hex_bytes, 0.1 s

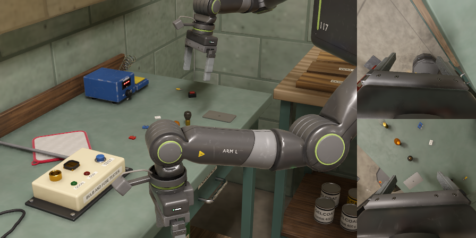R 46 513 1451, -15 98 -9, -49 0 87, 110. L -29 604 753, 0 100 0, -30 0 95, 110. Camera 1576, -1 42 91, 100 2 0

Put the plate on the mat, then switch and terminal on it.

7907E1882824879761000800800800800800800000
